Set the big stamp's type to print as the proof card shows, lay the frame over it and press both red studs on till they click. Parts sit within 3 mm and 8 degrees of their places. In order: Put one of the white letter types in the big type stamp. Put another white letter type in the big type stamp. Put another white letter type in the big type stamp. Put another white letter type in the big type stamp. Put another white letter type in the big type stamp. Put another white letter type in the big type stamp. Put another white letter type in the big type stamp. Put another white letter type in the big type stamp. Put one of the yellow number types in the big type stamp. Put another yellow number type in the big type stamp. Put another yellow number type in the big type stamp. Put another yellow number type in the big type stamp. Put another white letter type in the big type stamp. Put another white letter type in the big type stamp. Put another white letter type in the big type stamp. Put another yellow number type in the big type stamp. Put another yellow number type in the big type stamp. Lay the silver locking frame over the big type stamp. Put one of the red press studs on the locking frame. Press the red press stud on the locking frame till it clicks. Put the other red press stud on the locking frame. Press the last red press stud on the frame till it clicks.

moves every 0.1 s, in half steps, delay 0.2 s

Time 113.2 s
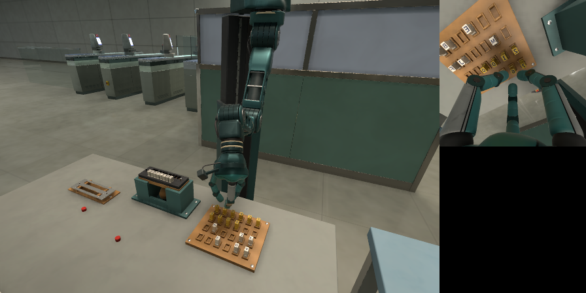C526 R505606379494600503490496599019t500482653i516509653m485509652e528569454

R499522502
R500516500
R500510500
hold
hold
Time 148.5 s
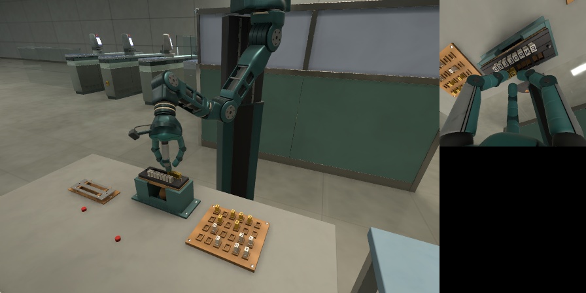C526 R460587400500600500491500600019t500482653i515509653m485509653e502560457

R509500490
R521500477
R534500466
R546500454
R557500443501500502500
R566502433
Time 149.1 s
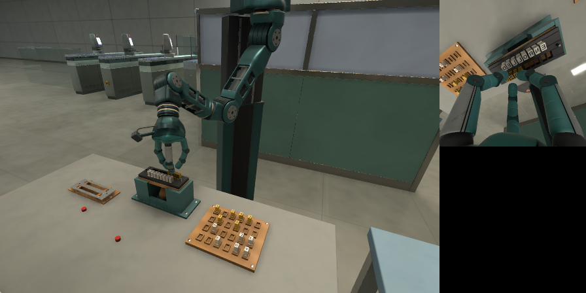C526 R464587395500600500491500600019t500482653i515509653m485509653e504560455

R569506430501500502500
R569510430501500504500
R567516429
R566522431499500502500
R566528433499500502500
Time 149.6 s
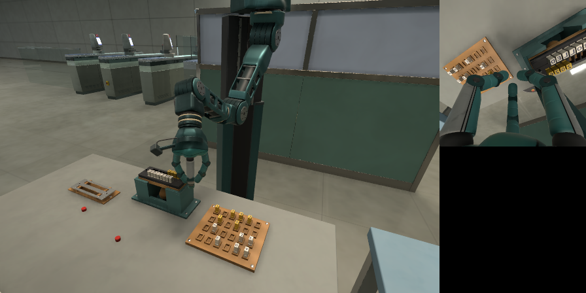C526 R483589375497600502491498600019t500482653i515509653m485509653e515557443

R566534433499500502500
R566536433499500502500
R563534434499500504500
R555530442
R546524454499500502500
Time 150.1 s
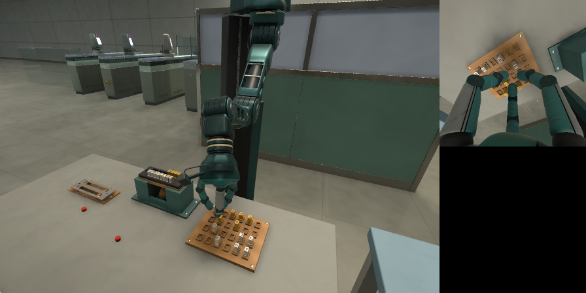C526 R501598357495600503491497600019t500482653i515509653m485509653e524551433

R534516466
R523512475
R510506486
R503502497
hold
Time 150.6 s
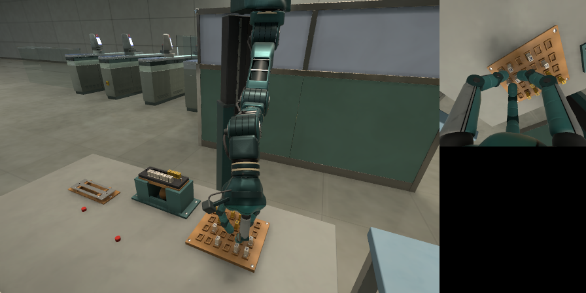C526 R511603347494600503491496600019t500482653i515509653m485509653e528544427

hold
R500510500
R500522500
R500526500
R500526500
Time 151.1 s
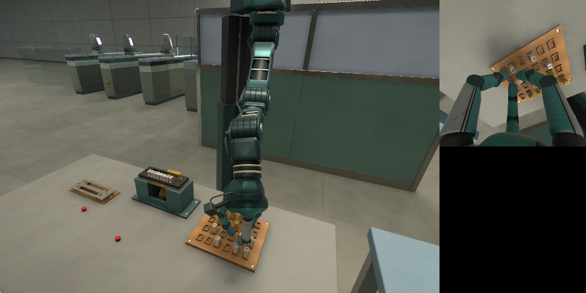C526 R511604347494600503491497600019t500482653i515509653m485509653e528545427

R500524500
R500520500
R500514500
R500510500
hold
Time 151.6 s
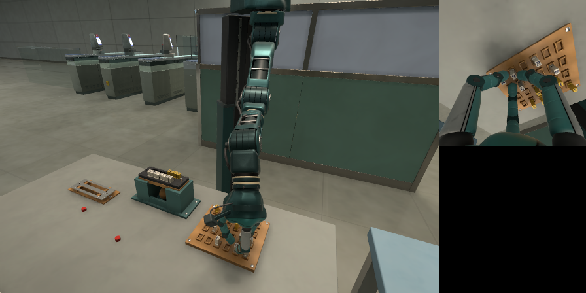C526 R511611347494600503491497600019t500482653i515509653m485509653e528543426

R500502500
Rt500503500i497498500m503498500
Rt500505500i495497500m505497500
Rt500505500m505497500
Rt500505500i495497500m506497500
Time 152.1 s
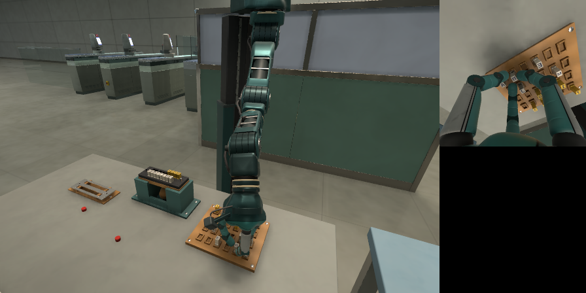C526 R511612346494600503491497600014t500485653i513508653m487508653e528543426

Rt500501499i497499498m503498498
Rt500503498i494497497m506497497
Rm505497496
Rt500504498
hold
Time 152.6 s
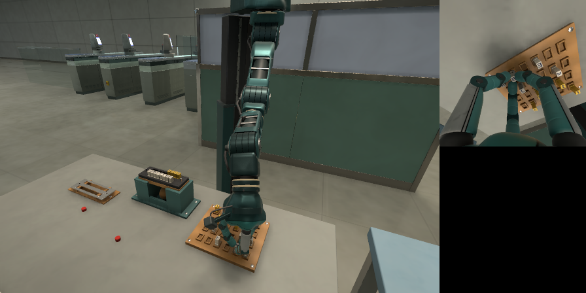C526 R511612347494600503491497600009t500487652i511507653m489506653e528543426

hold
R500484500
R499470502
R491460510
R480454521
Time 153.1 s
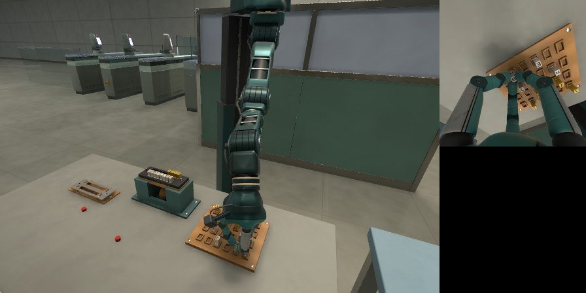C526 R511610346494600503491497600009t500487652i511507653m489506653e528544426

R466446532
R455442544501500498500
R444448555
R435456565501500498500
R432460568499500496500
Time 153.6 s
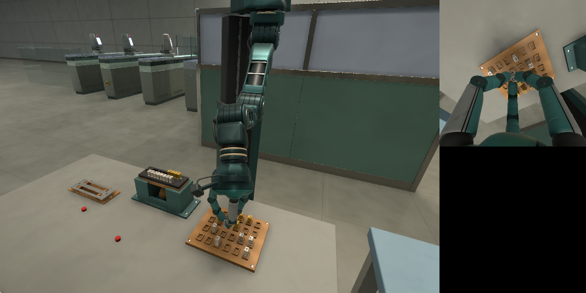C526 R503596355494600502491498600009t500487652i511507653m489506653e525550432

R429460570
R427466569
R427470569501500498500
R427478571501500496500
R426484573501500496500
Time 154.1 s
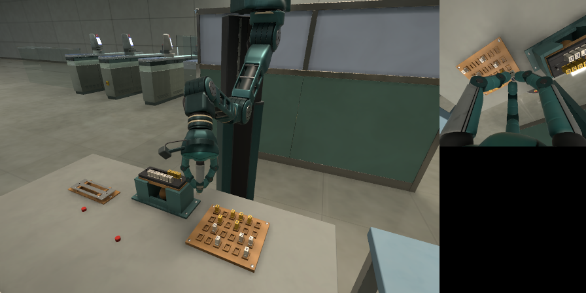C526 R482585375497600500491499600009t500487652i511507653m489506653e513557444

R426490573
R428496574501500498500
R437500564
R447506552501500498500
R460510539
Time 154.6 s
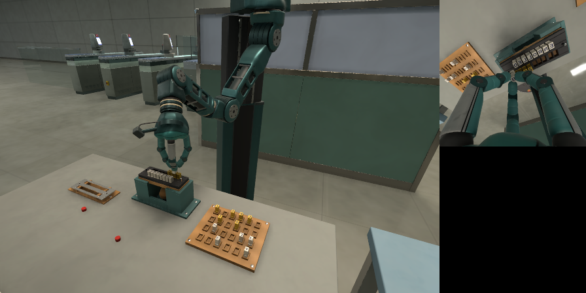C526 R464583393499600500491500600009t500487652i511507653m489506653e504558452

R474512528
R488516515
R497518503
R501516498t500503499i495496497m504498498
R501514498
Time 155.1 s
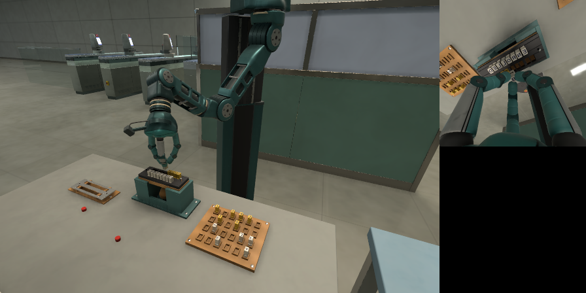C526 R456586401500600500490500600009t500487652i511507653m489506653e499558457

R500510500
R500506500
hold
hold
R500500500
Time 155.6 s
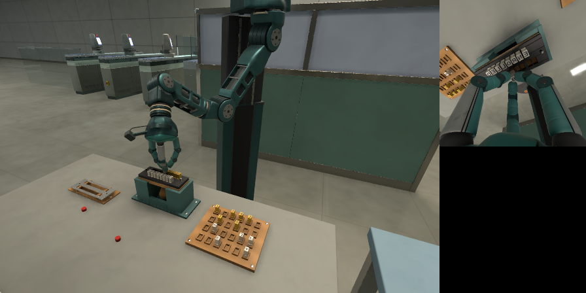C526 R456589401500600500490500600009t500487653i511506653m489506653e500559458

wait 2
R500502500
hold
R500504500
R500506500
R502506501
R502506501
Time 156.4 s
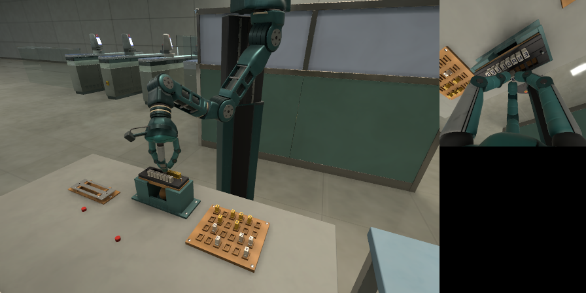C526 R456590401500600500491500600009t500487653i511506653m489506653e500559458

R500506500498500499500
hold
R499502502
hold
hold
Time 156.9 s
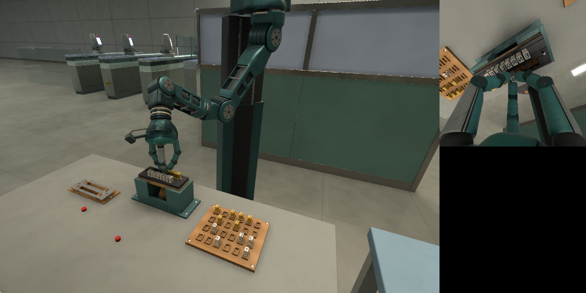C526 R456591401500600500491500600009t500487653i511506653m489506653e500560459

hold
Rt500502499i498498498m502499499
Rt500500499i499500500m501500500
Rt500499500i501500500m499500500
Rt500498500i501501500m498501500
Rt500498500i502501499
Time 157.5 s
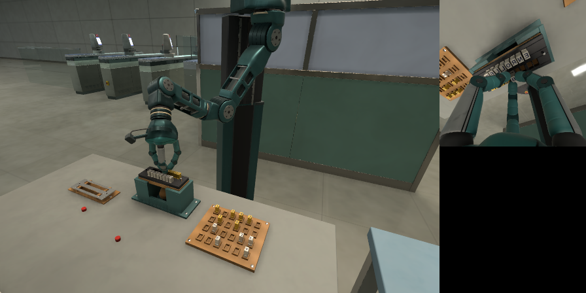C526 R456591401500600500491500600011t500486652i512507653m488507653e500560459

Rt500497500i503501500m497502500
Ri503502500
hold
R500498500t500499500
R500494500
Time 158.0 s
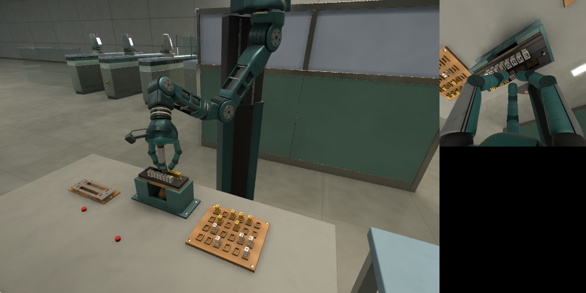C526 R456591401500600500491500600018t500483652i515509653m485509653e500560459

R500486500
R500480500
R502482501
hold
hold
